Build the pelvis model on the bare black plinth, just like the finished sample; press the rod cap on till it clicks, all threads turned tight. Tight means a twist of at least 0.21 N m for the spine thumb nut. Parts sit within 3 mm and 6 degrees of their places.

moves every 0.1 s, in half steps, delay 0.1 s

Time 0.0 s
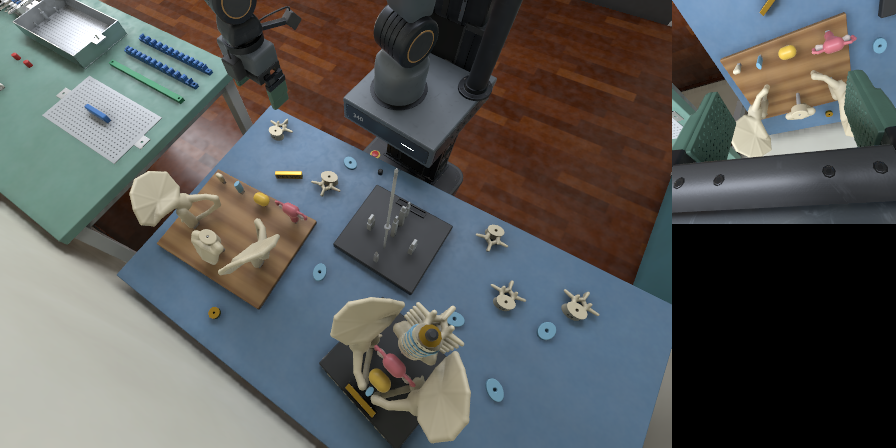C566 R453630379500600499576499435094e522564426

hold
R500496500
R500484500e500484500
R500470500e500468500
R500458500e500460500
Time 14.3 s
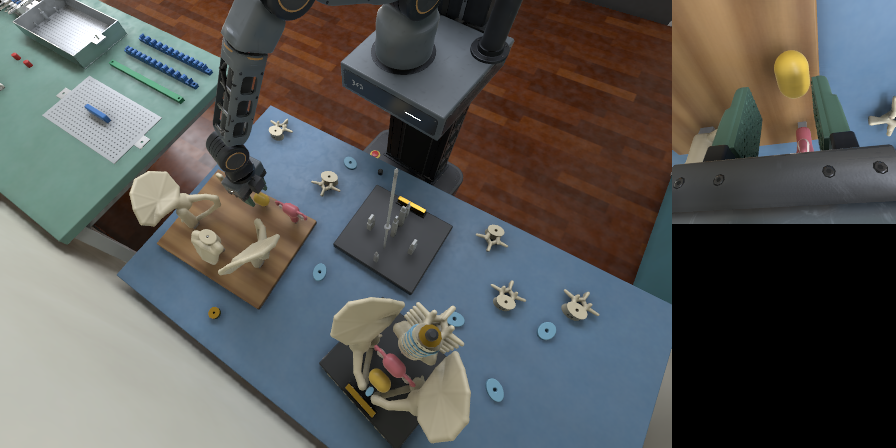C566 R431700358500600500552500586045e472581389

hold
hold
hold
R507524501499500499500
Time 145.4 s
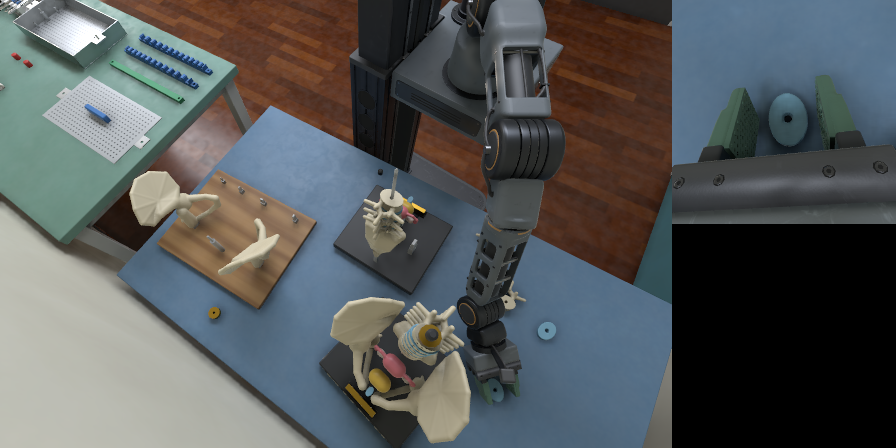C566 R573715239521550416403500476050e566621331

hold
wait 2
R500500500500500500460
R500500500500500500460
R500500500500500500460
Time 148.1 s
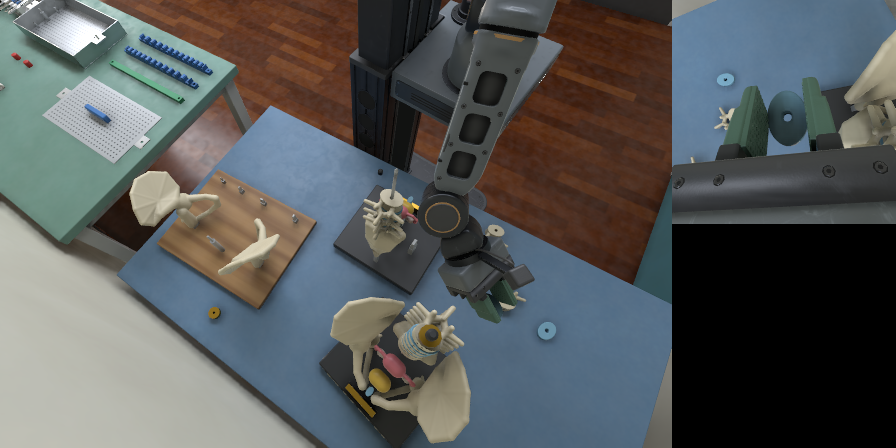C566 R554645274548560436424491435032e551554361

R415418569500488500500
R415424572498488496500
R414430576497490495500
R416436580497492492500
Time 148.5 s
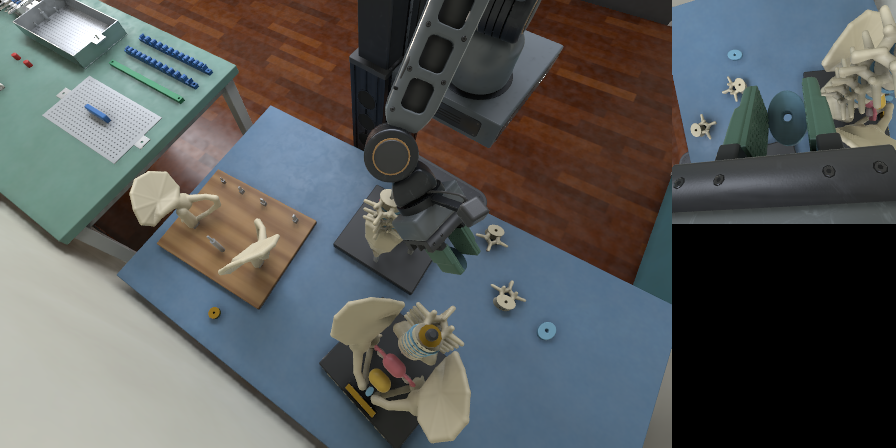C566 R536626289554559440431491428032e547546375

R417440587497492492500
R419446594497490495500
R430460601498490493500
R445482604502488491500
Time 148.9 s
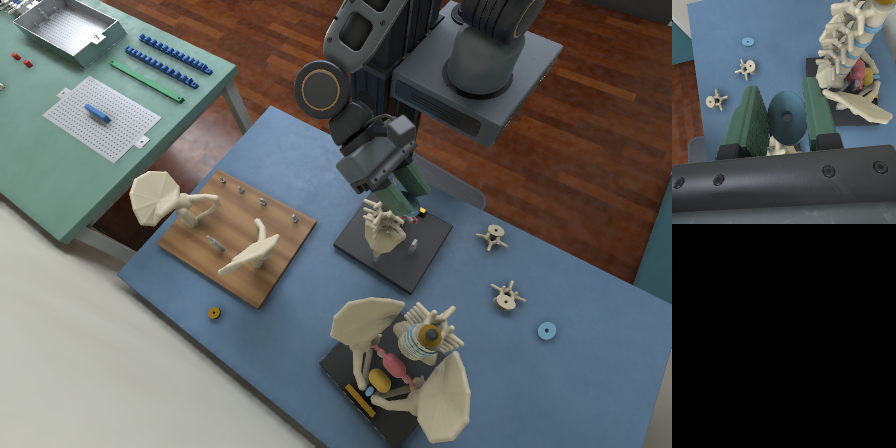C566 R518613307561554442435492424032e543543385

R466500593506486490500
R487514569506488490500
R498516541504492493500
hold
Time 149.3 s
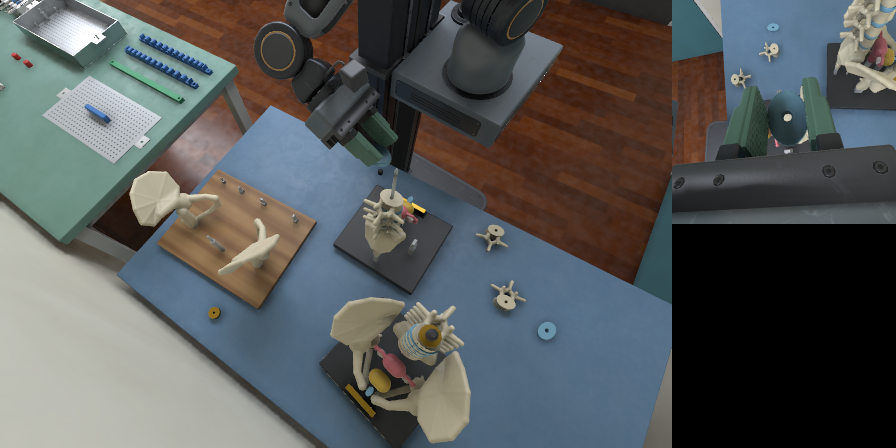C566 R510612326569551449441498419032e539544390

R499502504
hold
hold
R515502486
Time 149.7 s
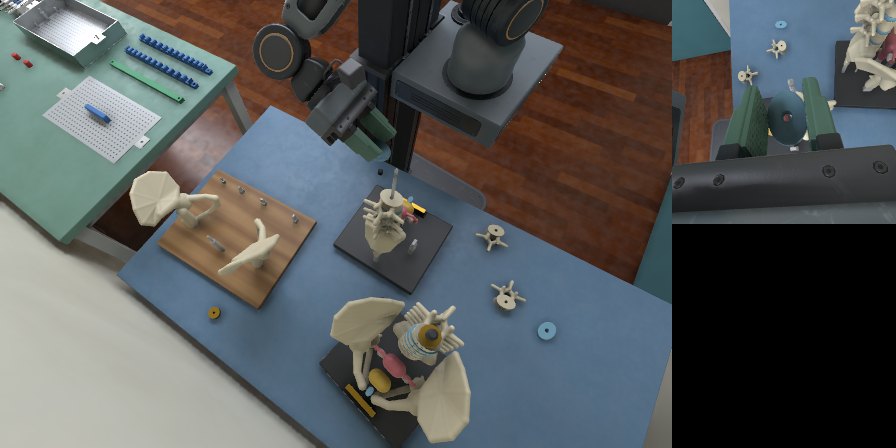C566 R510613329570550450442499418032e538544390

R530502473
R534502471
R527502476
R519508485
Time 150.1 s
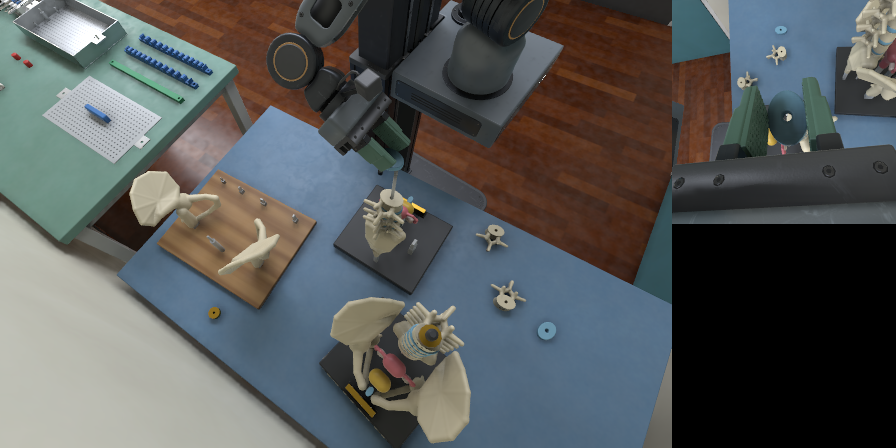C566 R516614324570551450443500418032e540543389

R512512489
R505514494
R501518499
R500532500
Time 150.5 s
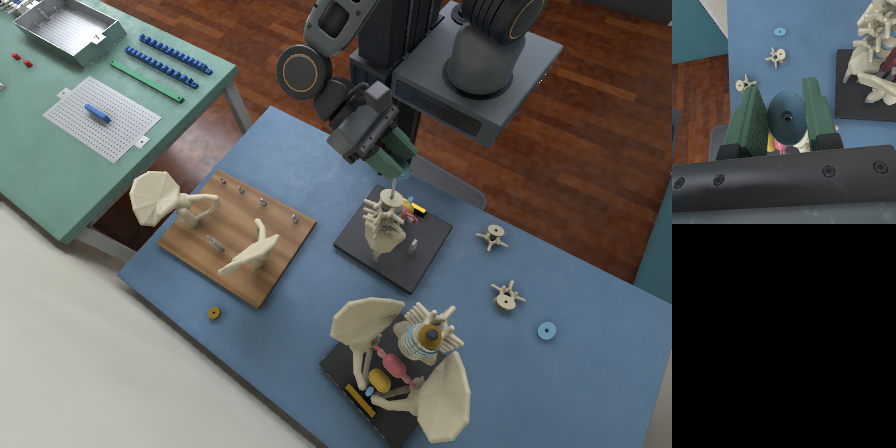C566 R518616322570550450442500418032e541543388

R500550500
R500568500
R500576500
R500572500
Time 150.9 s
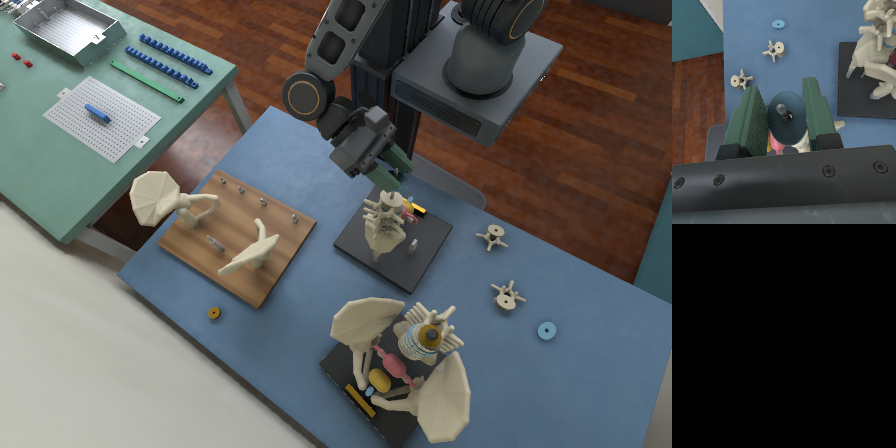C566 R518628322571550450442500418032e536547385

R500562500
R500542500
R500524500
R500510500
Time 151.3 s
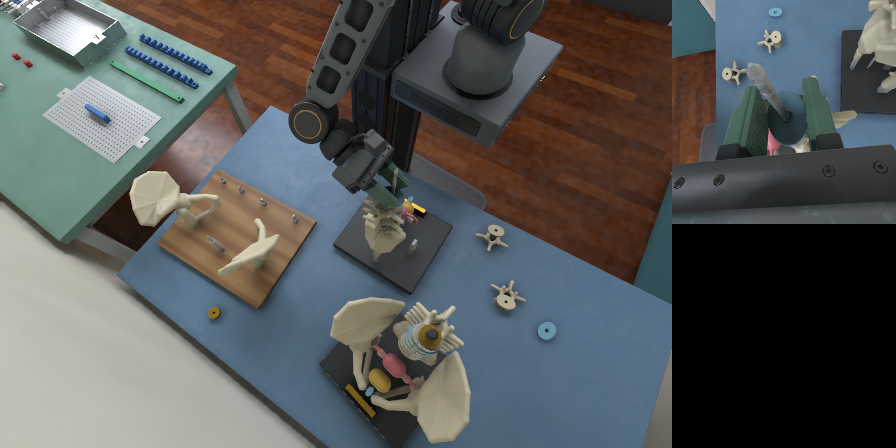C566 R518640322571550450442500418032e530552381

hold
hold
R500504500
R500502500
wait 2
R500502500501500501540
R500502500501500501540
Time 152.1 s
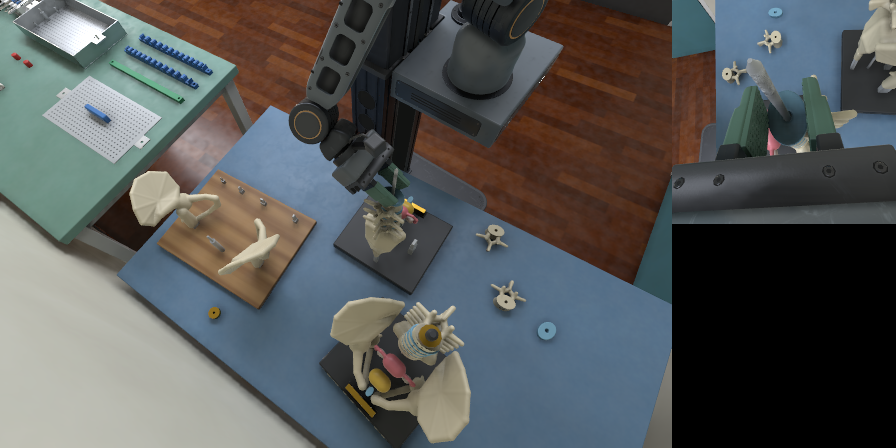C566 R518640322571550450442500418032e530552380

R500500500500500500540
R500500500500500500540
R500498500500500500540
R500498500500500500540
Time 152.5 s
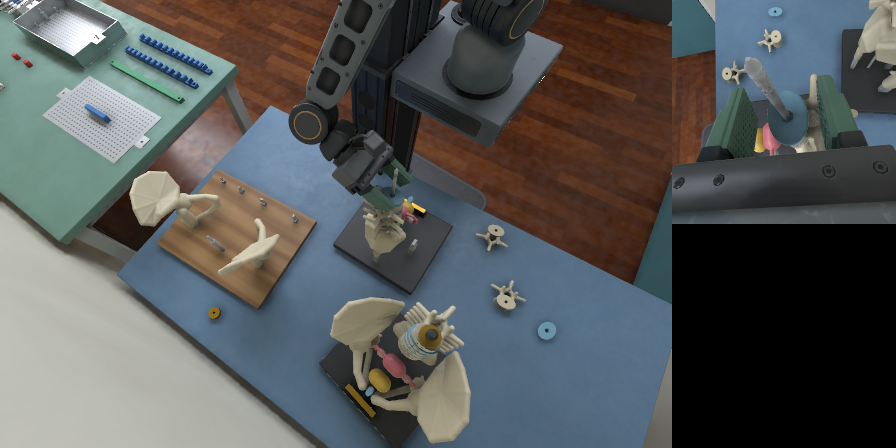C566 R518640322571550450442500418056e530552380

R500500500
hold
hold
hold
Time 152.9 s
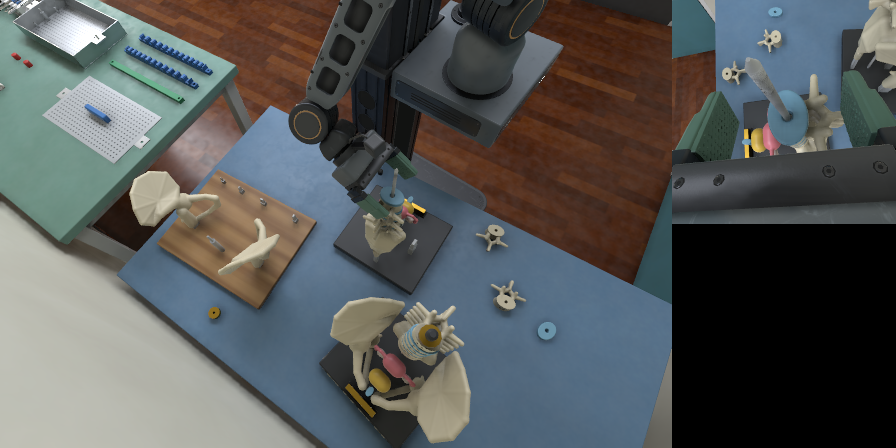C566 R518640322571550450442500418092e530552380

R499498501
R485490511
R470478522
R459468528
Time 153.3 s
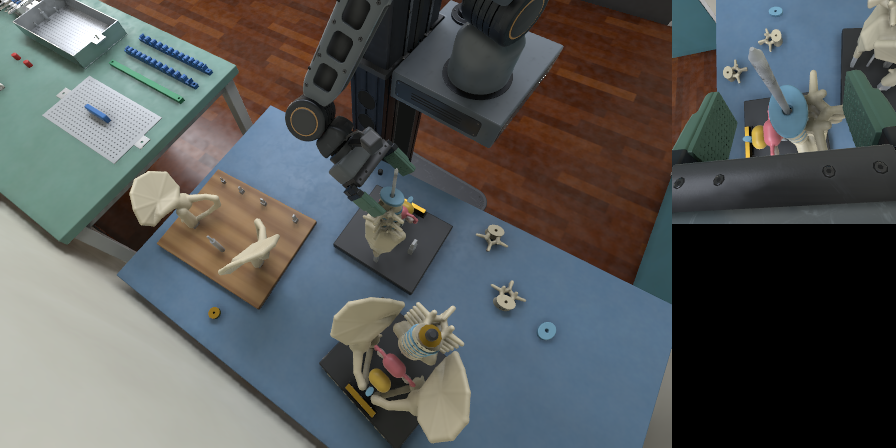C566 R516638324571550450442500418092e530552381

R462458525500498503500
R494438498499490513500
R536424465500484524500
R569436438498482530500
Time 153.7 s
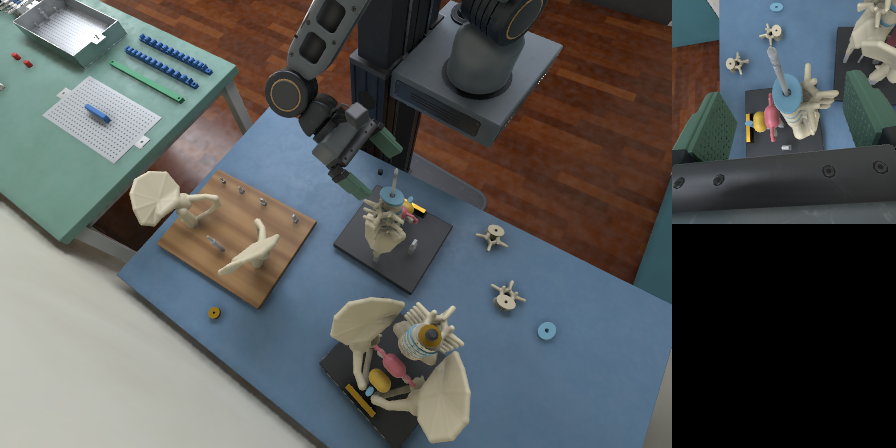C566 R512627325569555453446496416092e532549385

R583456421495484530500
R590486414493486526500
R594516415494490522500
R596544425498494514500
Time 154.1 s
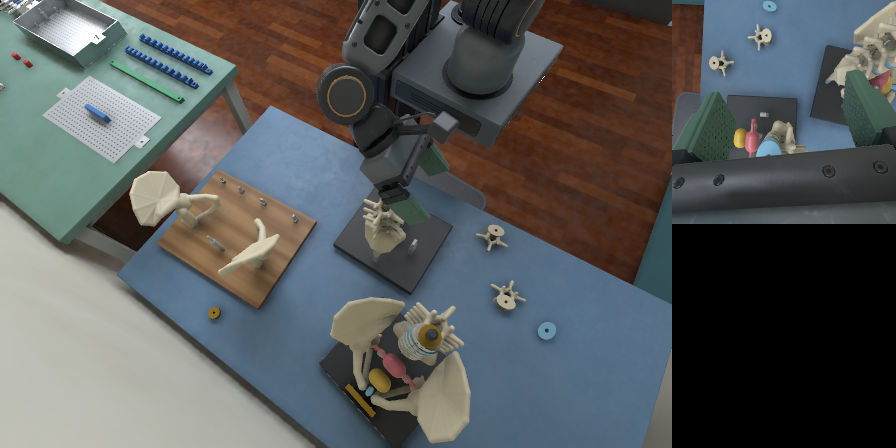C566 R531620308561567459459483410092e547542384

R596564440499496507500
R594582458503498503500
R592592469506500500500
R588604479507502495500
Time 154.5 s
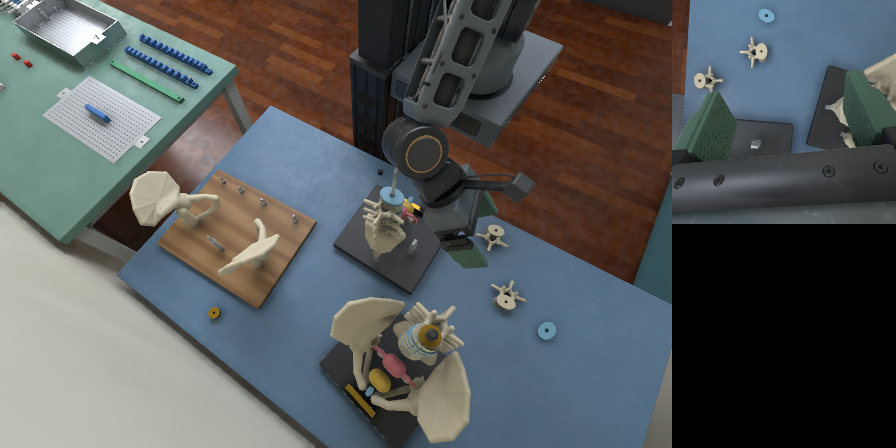C566 R551635297559571462462482409092e552544375

R580608485508502491500
R570612490509502487500
R565618490509502484500
R565622490506504481500
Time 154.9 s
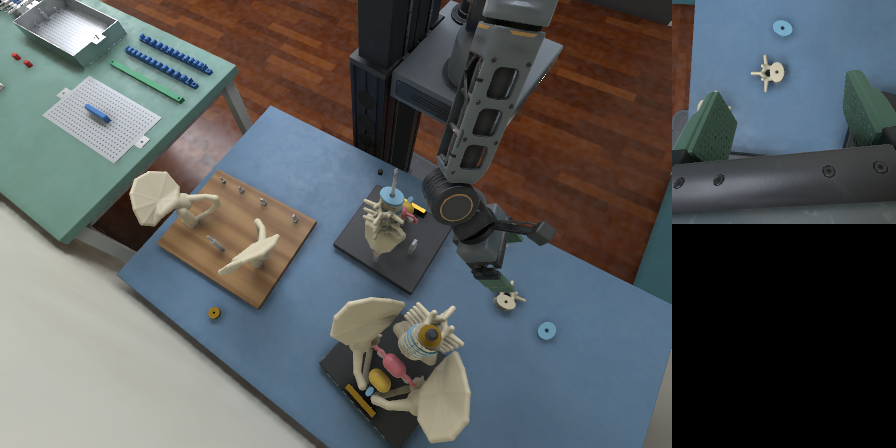C566 R568658294564569466461491408092e553553361

R562622491503504481500
R560620492502506480500
R559618494497508479500
R556614494496508480500
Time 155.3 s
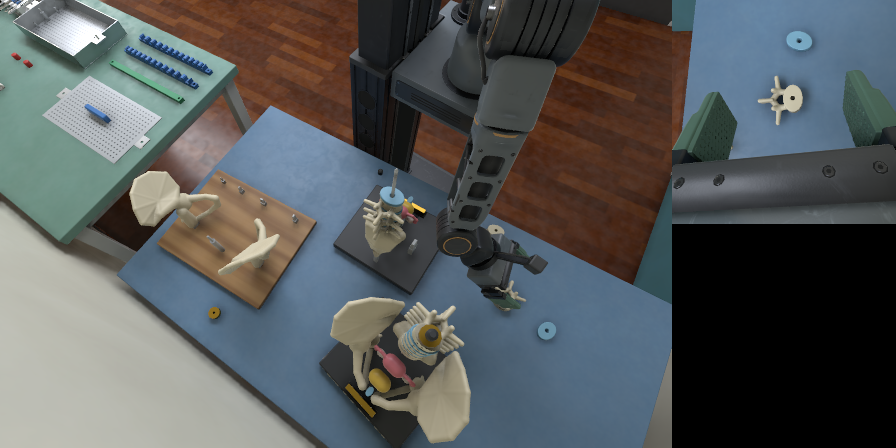C566 R582684291572560465457499410092e553573344

R551602494493510483500
R538580496494510489500
R524554500495506493500
R511530502
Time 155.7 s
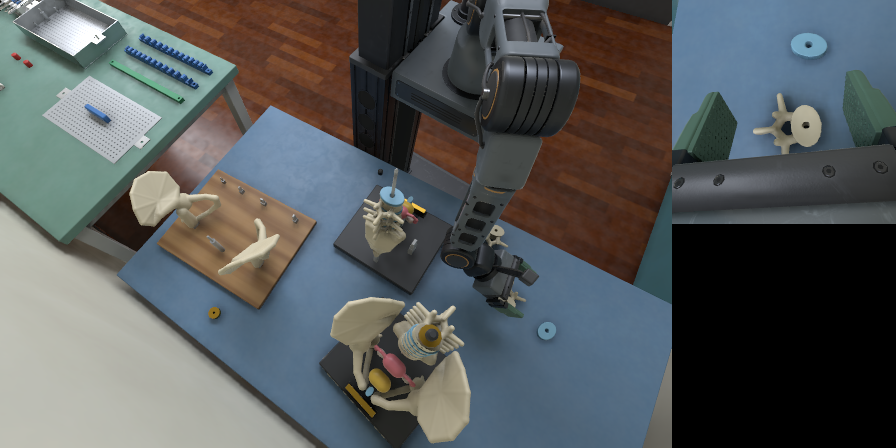C566 R592703290576551459452500412092e557594334

hold
R499502501500502500500
hold
R500500500
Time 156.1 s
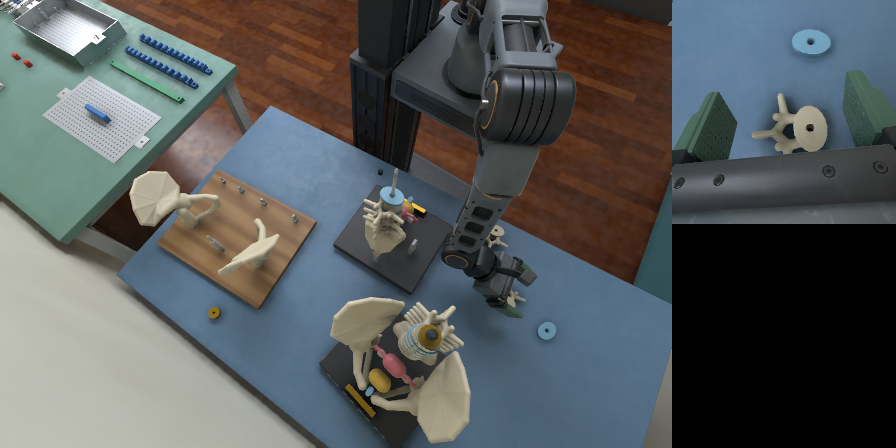C566 R593705290576550458451500413092e558598333

R500504500
R498522506
R495540512500502500500
R498542509
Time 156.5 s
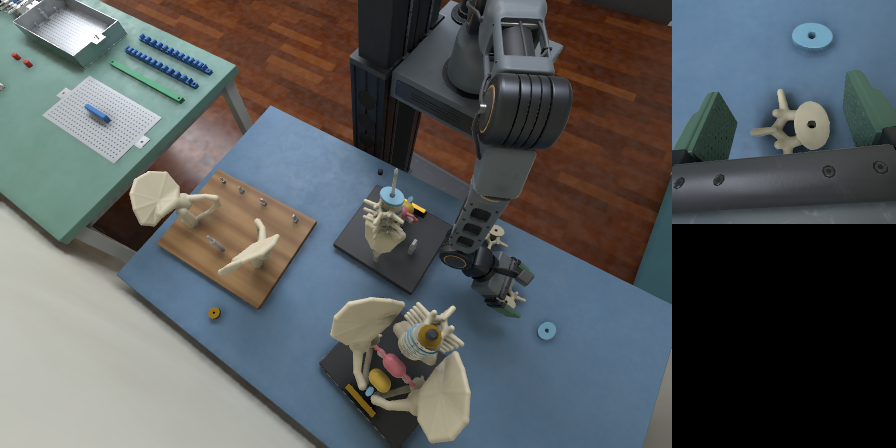C566 R592709291576550458451500413092e558600333

R500536503
R500520500
hold
hold
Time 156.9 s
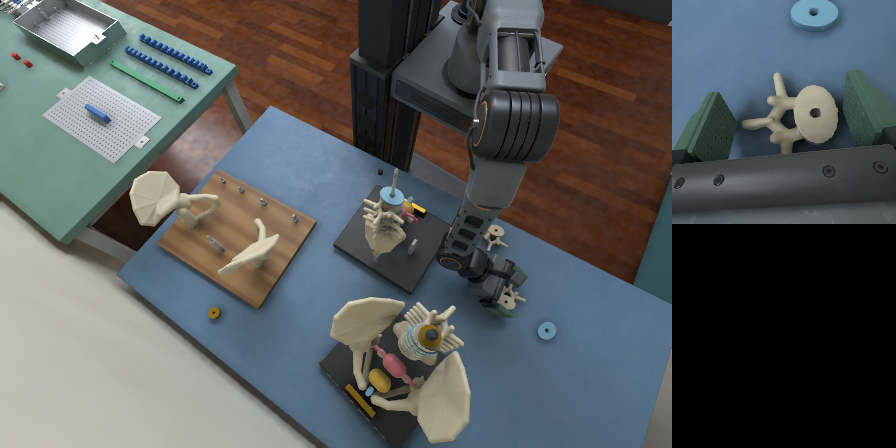C566 R592715292575550457450500413092e557607332

hold
R500500500501500501460
R500500500501500501460
R501500501500500500460
hold
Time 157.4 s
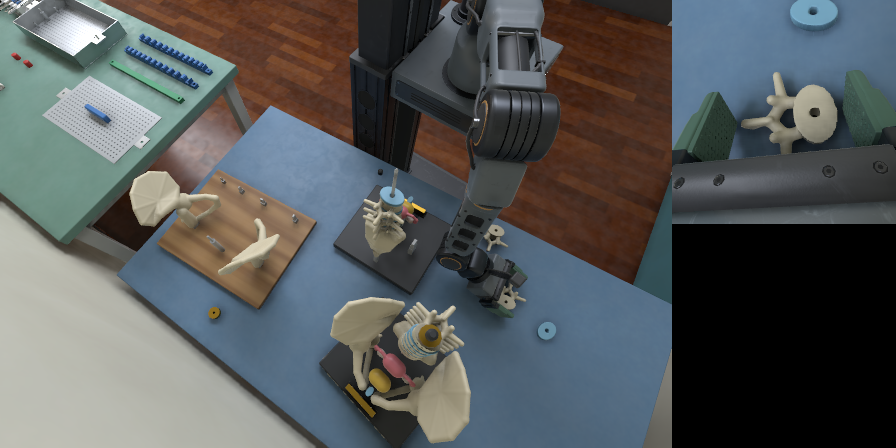C566 R592715292575551457450500413092e557607332

hold
R500500500500500500460
R500500500500500500490
R500500500500500500490
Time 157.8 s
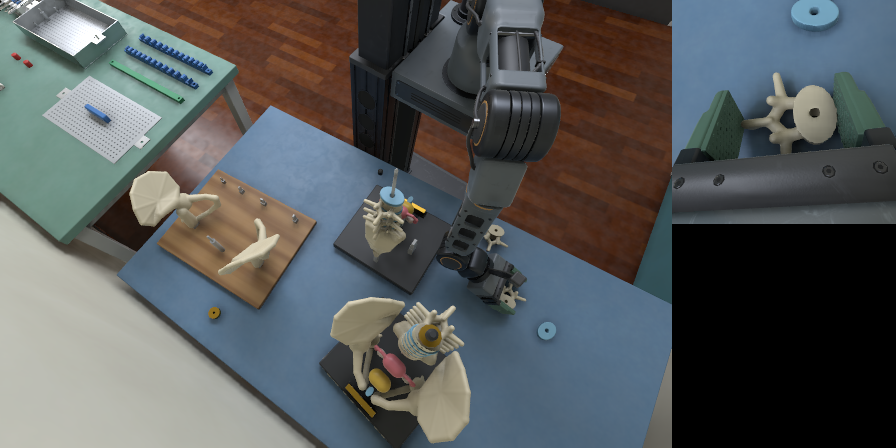C566 R592715292575550457450500413076e557607332

R500496500500500500490
R500480500
R499456501499496501500
R495428509495482503500
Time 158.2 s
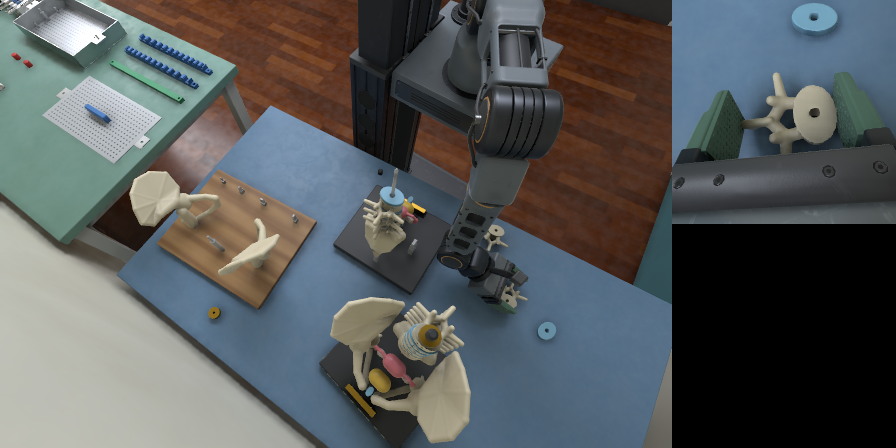C566 R592712292575551457451500413076e557605332

R488408519488466505500
R479404530479444508500
R468410539477428511500
R460418542478422513500
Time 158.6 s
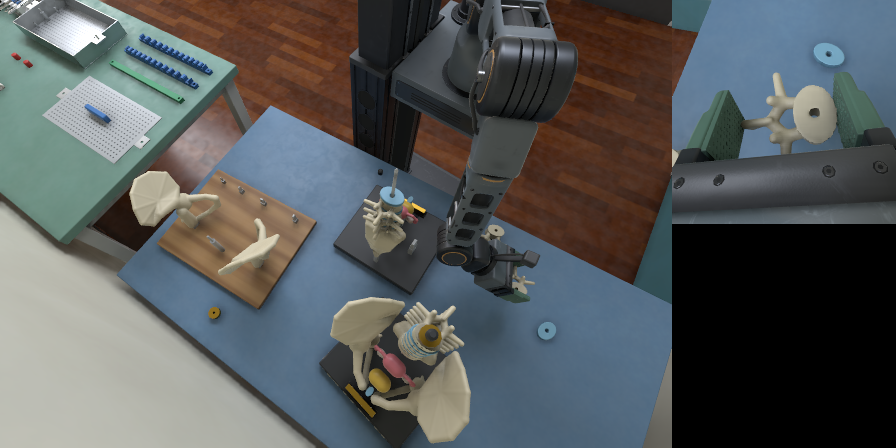C566 R589693297583551476480487403076e554589336

R454420542480420514500
R452420543484422515500
R449418543488422516500
R447420539490424518500
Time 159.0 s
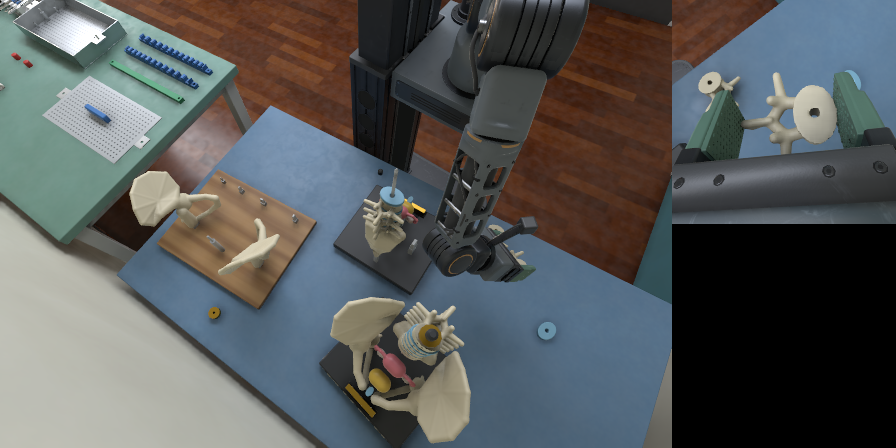C566 R579675306579559516537474411076e552576342

R444422536491424519500
R441424533494424519500
R437424529497424519500
R435424525498424520500
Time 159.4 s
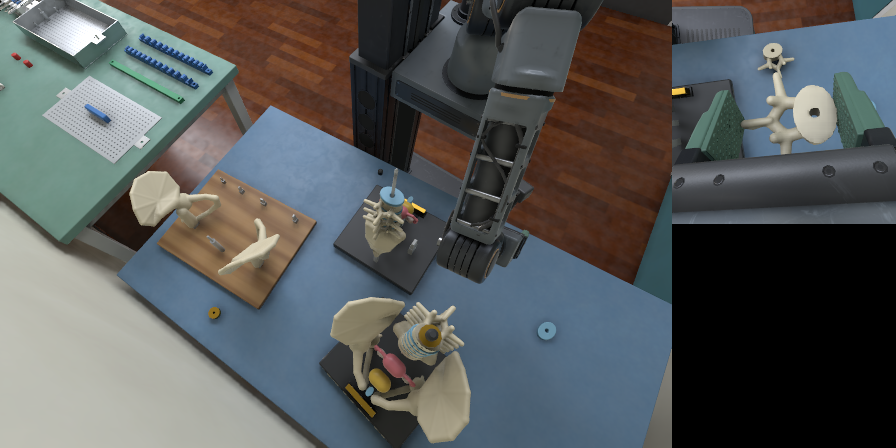C566 R567658313551570550582477448076e555566348

R436424521501426520500
R434422517504426520500
R433418513507426519500
R433416510510428519500
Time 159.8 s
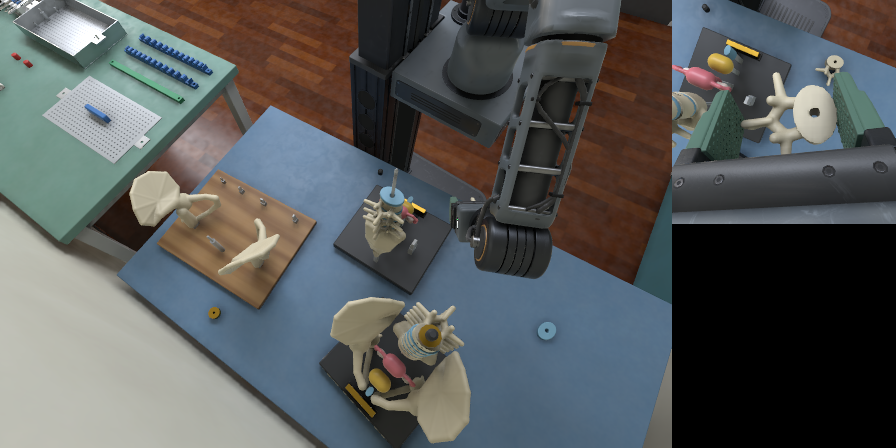C566 R552642318508574566600490500076e560558354

R432418507514430520500
R431418503517430520500
R431418500518432522500
R430426497520434520500
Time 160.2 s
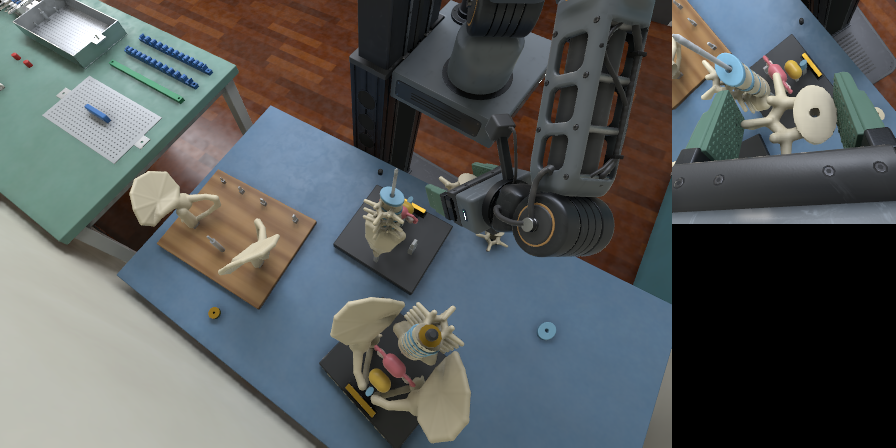C566 R537624319462566565587501549076e565552360

R433438497521442519500
R445458499519454514500
R459476498513468509500
R477488499509484505500
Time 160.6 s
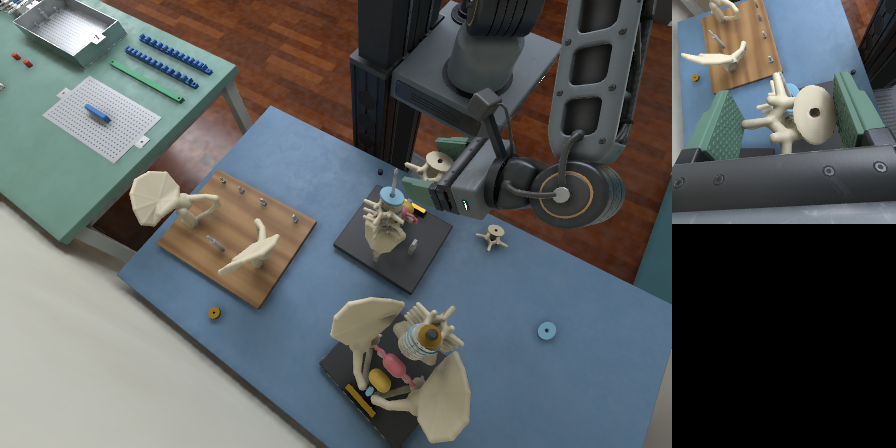C566 R524613319432552552561501579076e566547367

hold
hold
hold
R479500506
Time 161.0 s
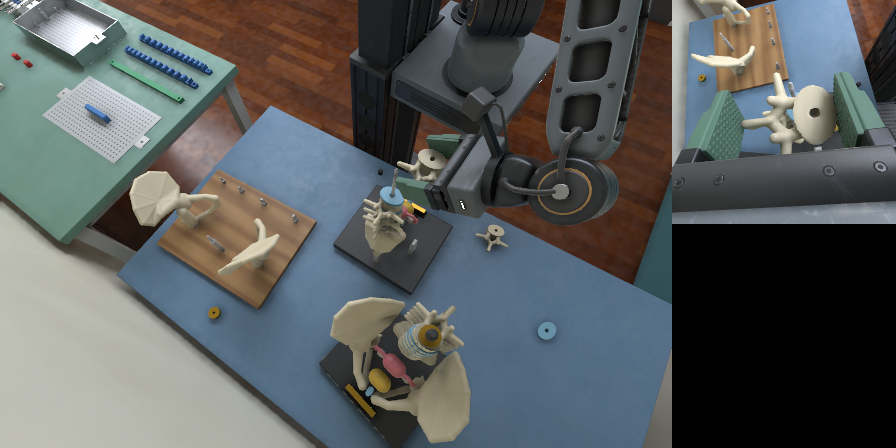C566 R522612319429549550558500582076e566546368

R457502510
R451502510
R458504508
R472508507
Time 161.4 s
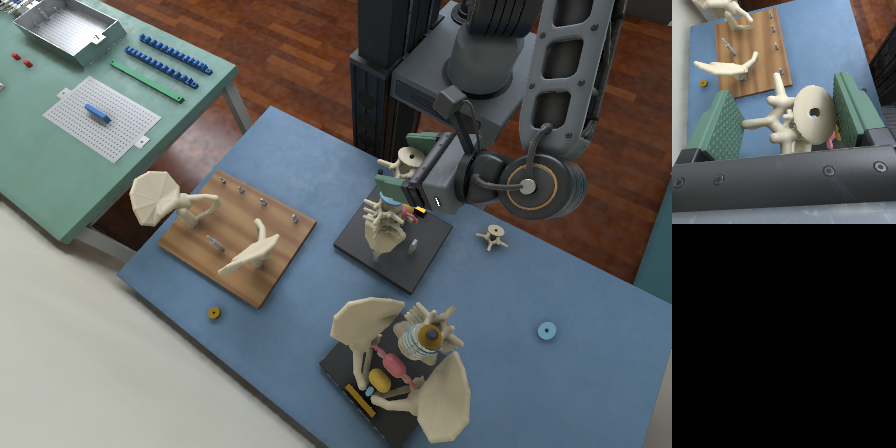C566 R514612320429550551558500581076e563546368

R482512505
R490514502
R497518500
R500532500
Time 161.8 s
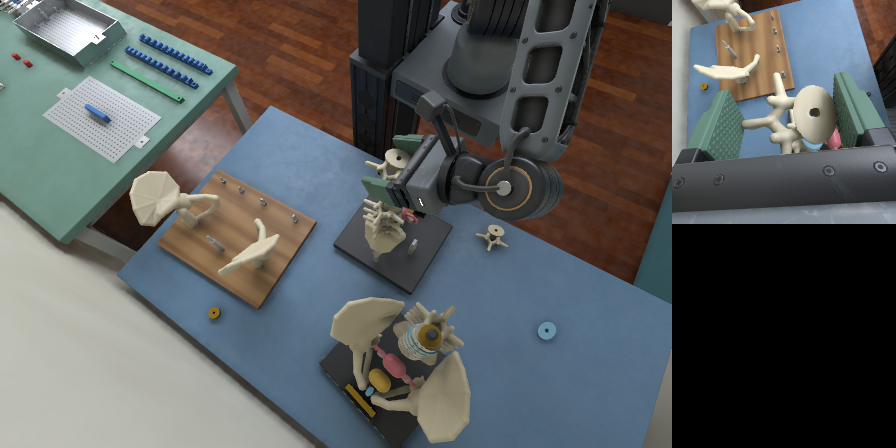C566 R510615321429549550558500581076e562547368

R501548499
R500566497
R500576497
R500568500
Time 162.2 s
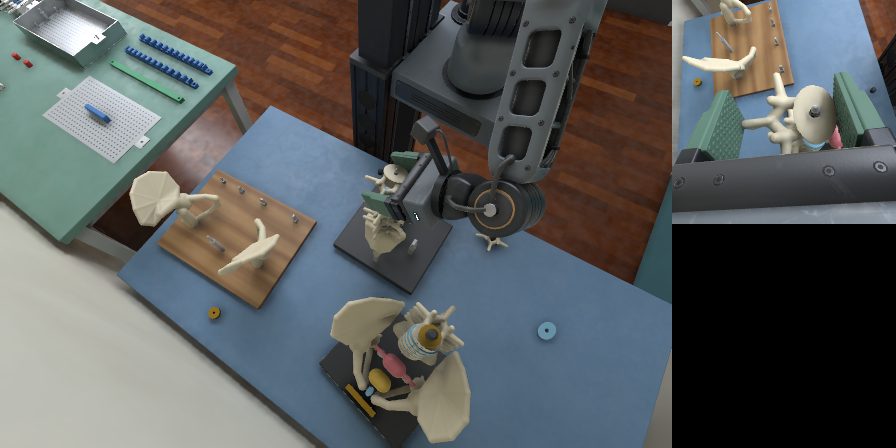C566 R510627321429549551558500581076e561550363

R500552500
R500532500
R500518500
R500508500
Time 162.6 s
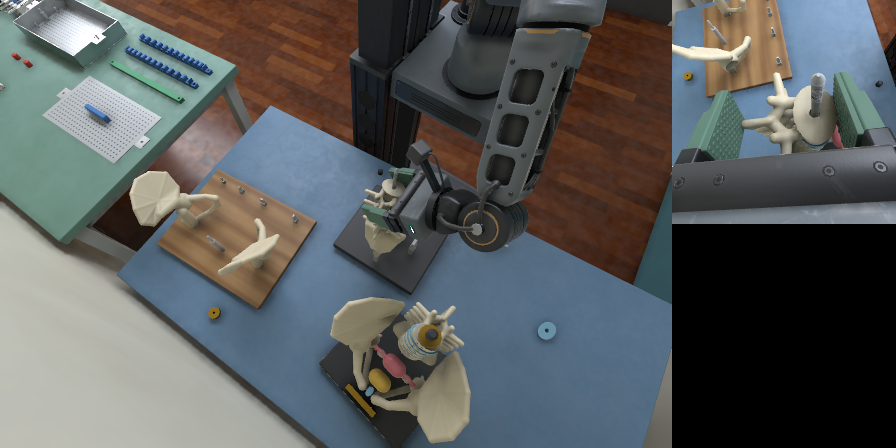C566 R510637321429549551558500581076e559555357

hold
hold
R500502500500500500510
R500500500
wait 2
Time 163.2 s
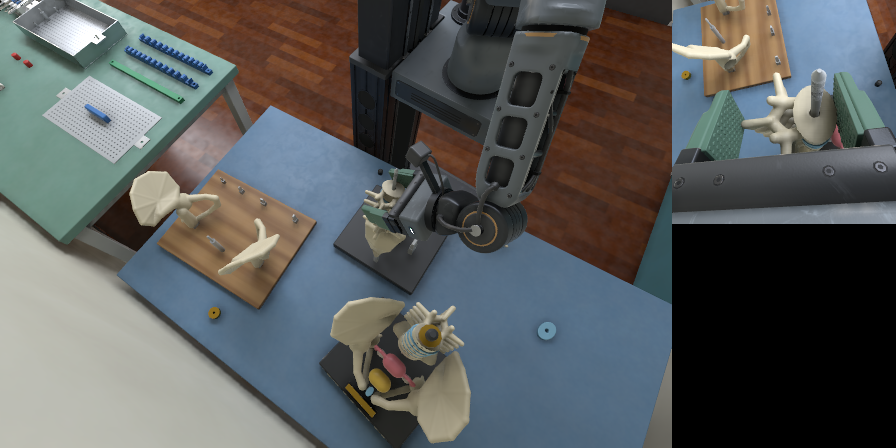C566 R511637321430550551558499581076e559555357

hold
hold
R508494494
R523484483
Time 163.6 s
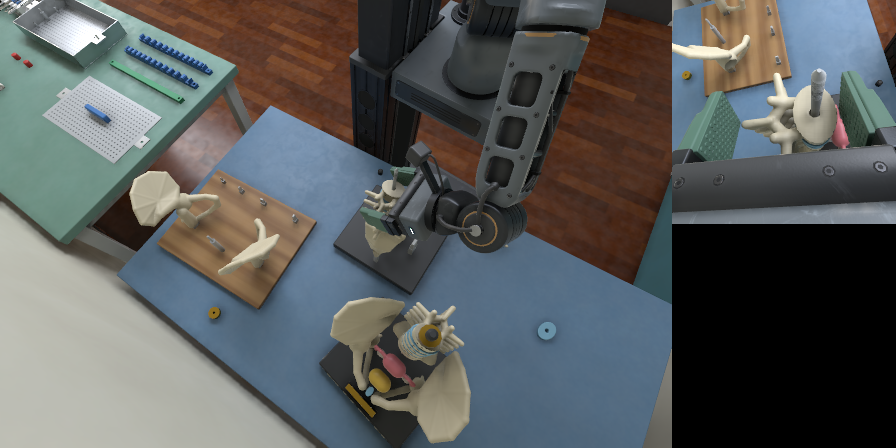C566 R511637321430550551558499581086e559555357

R539474474
R550470467
R564484455503492500500
R580516443504480501500
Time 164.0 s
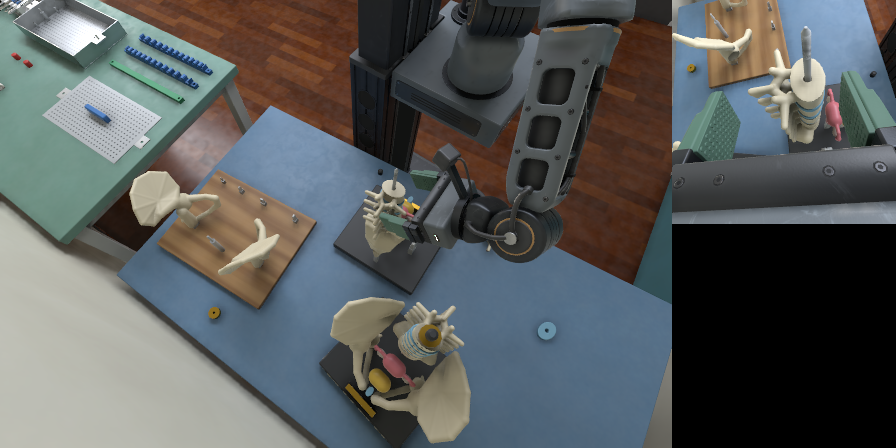C566 R520632315429549550557499582086e563555357

R591548439506472500500
R591572439506466500500
R589584442504464501500
R590588444503462500500
